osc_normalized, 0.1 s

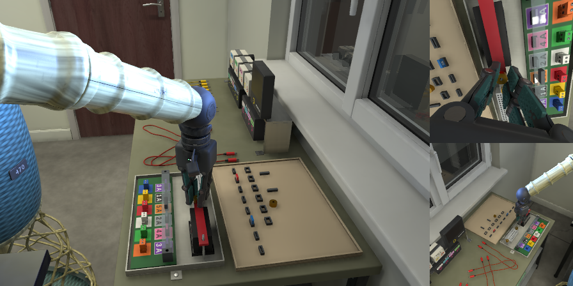R 648 27 87, 0 0 -100, -99 16 0, 16. Base. Camera 804 -604 620, -15 84 -51, 98 18 0

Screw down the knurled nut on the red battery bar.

[0.000, 0.000, 0.000, 0.000, 0.000, 0.000, 0.44, 0.000, 0.000, 0.000]
